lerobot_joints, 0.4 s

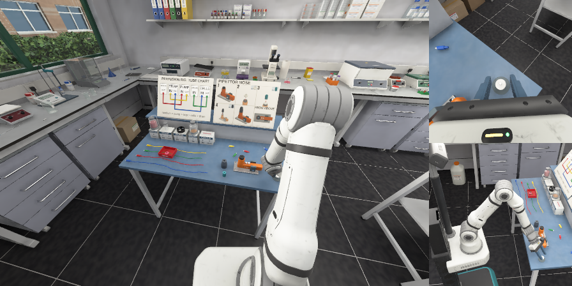R joints 14 29 131 -114 28 -30, 520 -216 903, 37 -53 -76, -82 -57 1, 42. Torso joints 505. Base. Head 0 40. Camera 8 150 1546, 77 0 -64, 0 -100 0
{"j1.pos": 14.5, "j2.pos": 28.8, "j3.pos": 130.8, "j4.pos": -114.5, "j5.pos": 27.7, "j6.pos": -29.9, "grip.pos": 38, "t1.pos": 504.9, "forward.pos": 0.0, "left.pos": 0.0, "turn_left.pos": 0.0, "pan.pos": 0.0, "tilt.pos": 39.9}

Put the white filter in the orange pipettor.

{"j1.pos": 14.4, "j2.pos": 31.6, "j3.pos": 130.7, "j4.pos": -118.9, "j5.pos": 28.9, "j6.pos": -24.8, "grip.pos": 38, "t1.pos": 505.0, "forward.pos": 0.0, "left.pos": 0.0, "turn_left.pos": 0.0, "pan.pos": 0.1, "tilt.pos": 39.9}
